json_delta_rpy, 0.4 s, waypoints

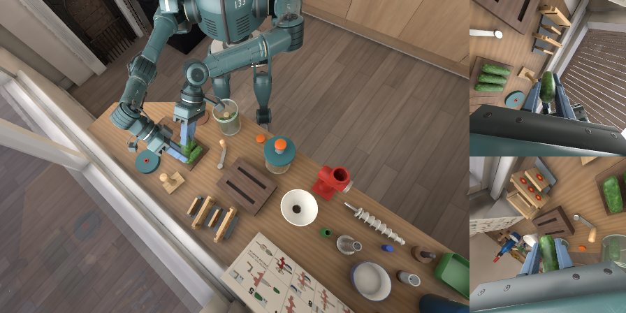R 674 -110 243, 28 57 -77, -73 -39 -55, 29. L 633 -86 285, 63 -27 -73, 71 -18 68, 28. Base. Camera 906 170 885, -33 -15 -93, -7 99 -14

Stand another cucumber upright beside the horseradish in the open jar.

{"right": {"position": {"x": -0.1, "y": 0.0, "z": 0.3}, "grip": 0.40}, "left": {"position": {"x": 0.0, "y": 0.2, "z": 0.2}, "rotation": {"roll": 0.0, "pitch": -0.1, "yaw": 0.1}, "grip": 0.23}, "base": {"forward": 0.2, "left": 0.0, "turn_left": 0.0}}
